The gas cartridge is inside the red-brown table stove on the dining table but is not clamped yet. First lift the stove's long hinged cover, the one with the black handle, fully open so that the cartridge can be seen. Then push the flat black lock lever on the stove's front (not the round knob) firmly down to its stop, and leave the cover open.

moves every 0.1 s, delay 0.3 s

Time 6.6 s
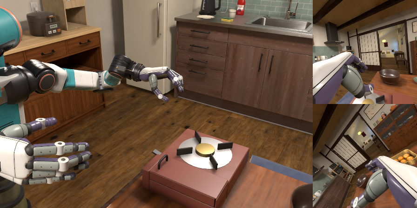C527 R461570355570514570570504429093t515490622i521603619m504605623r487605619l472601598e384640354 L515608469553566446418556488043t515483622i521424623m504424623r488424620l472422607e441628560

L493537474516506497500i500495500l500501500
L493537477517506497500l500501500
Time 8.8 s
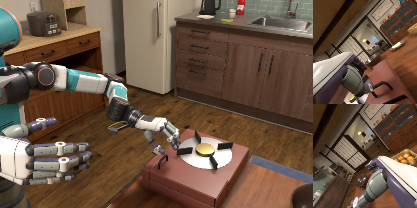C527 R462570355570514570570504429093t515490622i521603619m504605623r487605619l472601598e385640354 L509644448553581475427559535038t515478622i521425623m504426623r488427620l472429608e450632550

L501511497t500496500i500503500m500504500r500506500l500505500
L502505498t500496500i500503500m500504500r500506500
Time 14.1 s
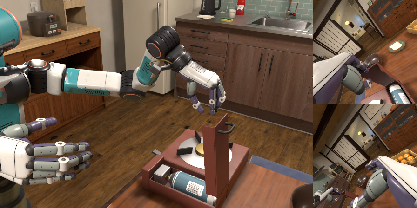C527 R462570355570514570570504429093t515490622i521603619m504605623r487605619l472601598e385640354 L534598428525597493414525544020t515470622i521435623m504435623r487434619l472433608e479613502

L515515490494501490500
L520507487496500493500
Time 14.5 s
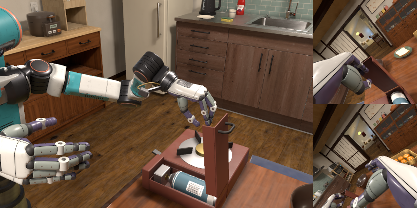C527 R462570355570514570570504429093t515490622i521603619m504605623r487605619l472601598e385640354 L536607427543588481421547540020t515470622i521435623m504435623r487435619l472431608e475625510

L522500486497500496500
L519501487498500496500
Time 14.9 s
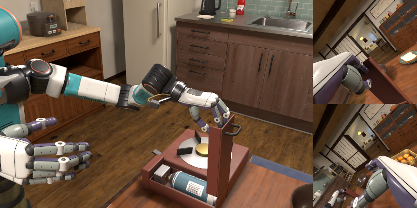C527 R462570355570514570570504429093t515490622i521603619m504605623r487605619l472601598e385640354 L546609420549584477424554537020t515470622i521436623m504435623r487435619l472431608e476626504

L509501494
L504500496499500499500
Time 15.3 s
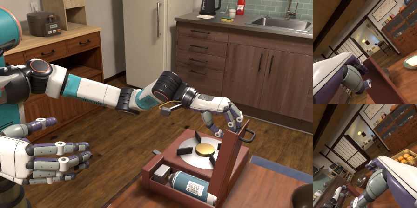C527 R462570355570514570570504429093t515490622i521603619m504605623r487605619l472601598e385640354 L553609416552581475427558536020t515470622i521436623m504435623r487435619l472431608e476626499

hold
L499500502i500498500
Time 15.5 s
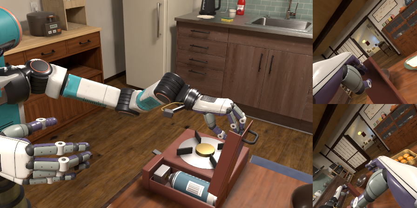C527 R462570355570514570570504429093t515490622i521603619m504605623r487605619l472601598e385640354 L553609415553581474427559535020t515470622i521436623m504435623r487435619l472431608e476627499

L490501510500501500500
L480502519500503501500e495502529
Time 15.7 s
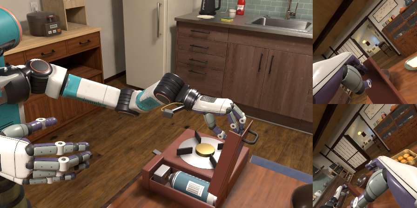C527 R462570355570514570570504429093t515490622i521603619m504605623r487605619l472601598e385640354 L553609415553581474427559535020t515470622i521436623m504435623r487435619l472431608e476627499

L471504528500505501500e491502543
L466508534500506502500
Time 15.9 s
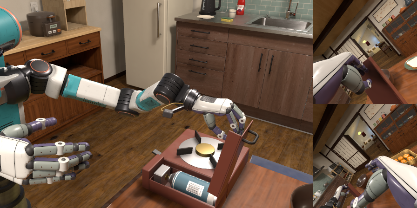C527 R462570355570514570570504429093t515490622i521603619m504605623r487605619l472601598e385640354 L553610416553581474427559536020t515470622i521435623m504435623r487434619l472431608e475627502

L465513536500507502500
L465516536499507502500
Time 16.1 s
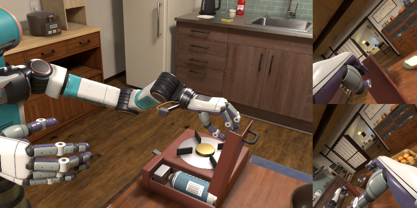C527 R462570355570514570570504429093t515490622i521603619m504605623r487605619l472601598e384640354 L547610421552581472428559538021t515470622i521435623m504435623r487434619l472431608e473628511

L466518536499507502500
L467519535500507502500
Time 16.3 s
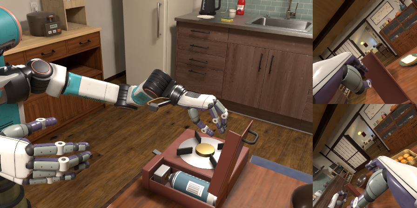C527 R462570355570514570570504429093t515490622i521603619m504605623r487605619l472601598e384640354 L540613429550581470430558541021t515470622i521435623m504435623r487434619l472431608e469629523

L471519531500506502500e471470554
L475518527500505501500e473452548
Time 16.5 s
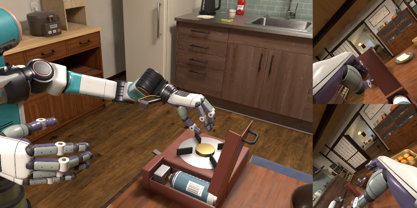C527 R462570355570514570570504429093t515490622i521603619m504605623r487605619l472601598e384640354 L534616435548582467431558543021t515470622i521435623m504435623r487435619l472431608e467628530

L478517525500504501500e475427541
Re499501500 L479516522500505501500e479411527
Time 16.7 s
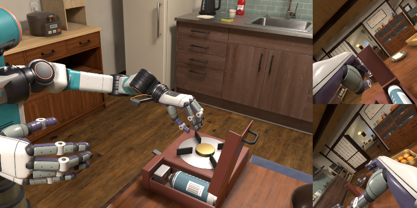C527 R462570355570514570570504429093t515490622i521603619m504605623r487605619l472601598e384640354 L526620443545582465433557547021t515470622i521435623m504435623r487435619l472431608e460625543

L479517520500505502500e481425514
L480519522500505502500e480449509
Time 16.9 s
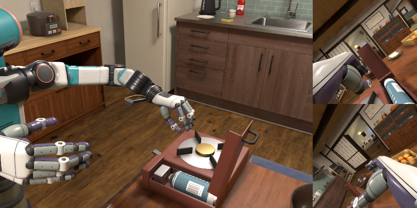C527 R462570355570514570570504429093t515490622i521603619m504605623r487605619l472601598e384640354 L520625450543582463434557549021t515470622i521435623m504435623r487434619l472431608e451605559

L479521526499505502500e478471510
L477525528500505502500
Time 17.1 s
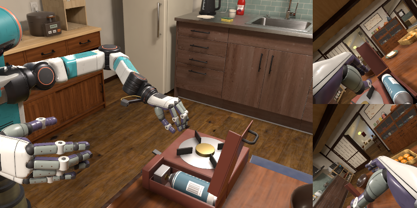C527 R461570355570514570570504429093t515490622i521603619m504605623r487605619l472601598e384640354 L516628454542582462436557551021t515470622i521435623m504435623r487434619l472431608e449595561

L477528528500505502500
L478531527500505502500
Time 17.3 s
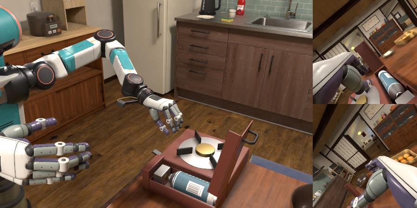C527 R462570355570514570570504429093t515490622i521603619m504605623r487605619l472601598e384640354 L511633460539583460438556555021t515470622i521435623m504435623r487434619l472431608e442581564

L481532524500504501500
L484532520
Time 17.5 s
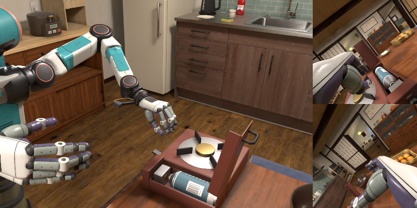C527 R462570355570514570570504429093t515490622i521603619m504605623r487605619l472601598e384640354 L505639466537583458439556557021t515470622i521435623m504435623r487434619l472431608e437581568

L489530514
L494526508
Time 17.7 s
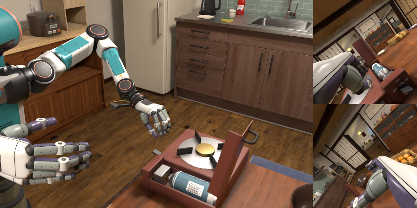C527 R462570355570514570570504429093t515490622i521603619m504605623r487605619l472601598e384640354 L501646472534583456441555559021t515470622i521435623m504435623r487434619l472431608e432585571

L498517504
L499507501
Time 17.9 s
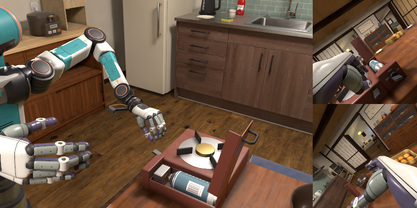C527 R462570355570514570570504429093t515490622i521603619m504605623r487605619l472601598e384640354 L497653476534583456441555559021t515470622i521435623m504435623r487435619l472431608e430588572

hold
hold
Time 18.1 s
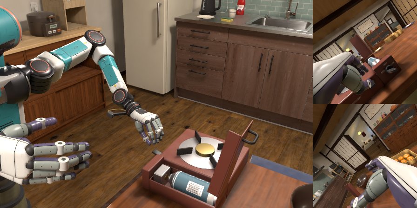C527 R462570355570514570570504429093t515490622i521603619m504605623r487605619l472601598e384640354 L497658477534583456441555559021t515470622i521435623m504435623r487435619l472431608e431590572

L500500500
L500505500
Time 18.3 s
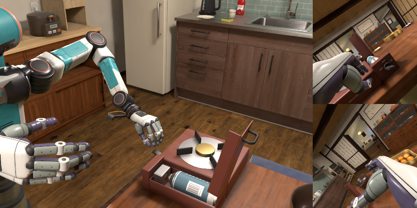C527 R462570355570514570570504429093t515490622i521603619m504605623r487605619l472601598e384640354 L497659477534583456441555559021t515470622i521435623m504435623r487434619l472431608e431590572

L501511500
L501514500
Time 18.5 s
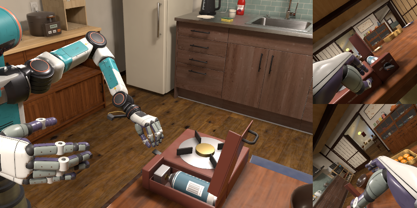C527 R462570355570514570570504429093t515490622i521603619m504605623r487605619l472601598e384640354 L497659477534583456441555559021t515470622i521435623m504435623r487434619l472431608e431590572

L500514500
L500514500
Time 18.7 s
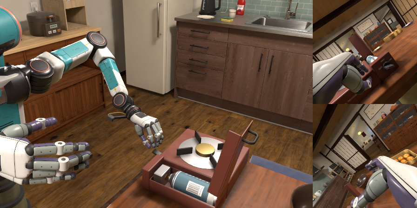C527 R461570355570514570570504429093t515490622i521603619m504605623r487605619l472601598e384640354 L497662477534583456441555559021t515470622i521435623m504435623r487434619l472431608e432591571

L500514501
L500513500
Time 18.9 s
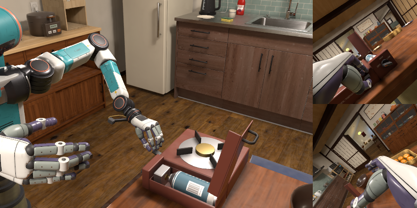C527 R462570355570514570570504429093t515490622i521603619m504605623r487605619l472601598e384640354 L497665477534583456441555559021t515470622i521435623m504435623r487434619l472431608e434593571

L500513500i500501500
L501509500m500500501
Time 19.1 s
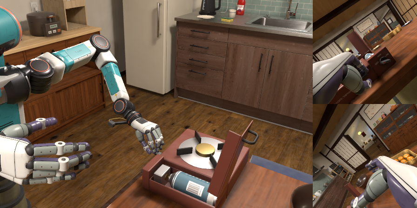C527 R461570355570514570570504429093t515490622i521603619m504605623r487605619l472601598e384640354 L497667477534583456441555559021t515470622i521434623m504435622r487434619l472431608e435594570

L501505499
L501506500
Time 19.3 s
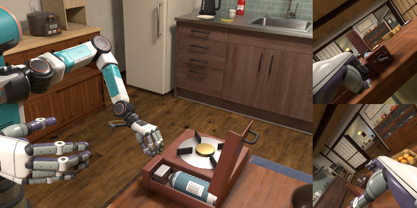C527 R462570355570514570570504429093t515490622i521603619m504605623r487605619l472601598e384640354 L497671477534583456441555559021t515470622i521435623m504435622r487435619l472431608e437595569

hold
hold
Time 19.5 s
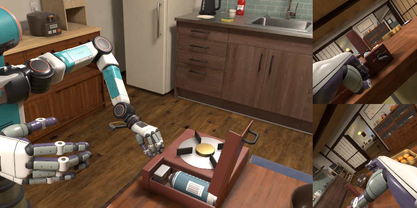C527 R461570355570514570570504429093t515490622i521603619m504605623r487605619l472601598e384640354 L497671477535583456442556559020t515470622i521435623m504436622r487435619l472431608e437595569

Lm500499502
L500503501t500502501i500498500m500496502r500498500l500498500
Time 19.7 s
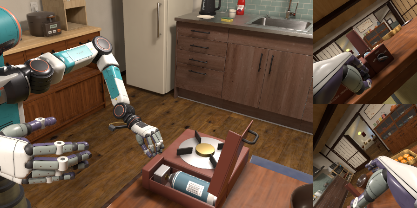C527 R461570355570514570570504429093t515490622i521603619m504605623r487605619l472601598e384640354 L497671477535583456442556559020t515470622i521435623m504436622r487435619l472431608e437595569

R501499500 L497490503500500502500t500505501i500493500m500491502r500494500l500496500
L494474505499500500500t500509500i500489500m500488501r500491500l500493499
